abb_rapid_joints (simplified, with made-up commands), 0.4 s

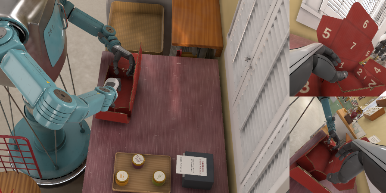R joints 104 49 -141 117 -15 5 72, 375 -137 932, 18 18 -97, 4 98 19, 55, tips 15 12 124, 21 82 125, 4 82 125. L joints -3 15 -16 80 119 -42 -43, 379 63 840, 0 -96 -26, -98 5 -18, 31, tips 20 -26 124, 21 -72 125, 5 -72 125. Torso joints 380. Base. Camera 513 -1057 2224, -1 59 -81, 99 11 6
T_ROB_R: MoveAbsJ [104.3,49.2,-141.3,116.9,-15.4,4.7,72.1], v10, fine, tool0;
T_ROB_R: g_MoveTo 55.5;
T_ROB_R: Set_thumb [15.0,11.6,124.1];
T_ROB_R: Set_index [21.2,82.1,125.4];
T_ROB_R: Set_middle [4.4,82.1,125.2];
T_ROB_L: MoveAbsJ [-3.5,15.0,-15.9,80.0,118.9,-41.6,-43.3], v10, fine, tool0;
T_ROB_L: g_MoveTo 30.8;
T_ROB_L: Set_thumb [20.2,-26.1,124.2];
T_ROB_L: Set_index [20.7,-71.9,125.1];
T_ROB_L: Set_middle [4.5,-71.9,125.0];
Set_torso [380.4];
Set_base [0.0,0.0,0.0];

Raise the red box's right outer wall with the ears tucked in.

T_ROB_R: MoveAbsJ [72.1,62.1,-112.7,94.6,-0.9,42.1,39.3], v400, fine, tool0;
T_ROB_R: g_MoveTo 66.2;
T_ROB_R: Set_thumb [15.0,6.6,124.1];
T_ROB_R: Set_index [21.2,87.5,125.4];
T_ROB_R: Set_middle [4.4,87.1,125.1];
T_ROB_L: MoveAbsJ [-3.5,14.4,-15.4,78.5,119.5,-42.7,-44.6], v20, fine, tool0;
T_ROB_L: g_MoveTo 34.5;
T_ROB_L: Set_thumb [15.2,-22.1,124.2];
T_ROB_L: Set_middle [4.0,-70.9,125.2];
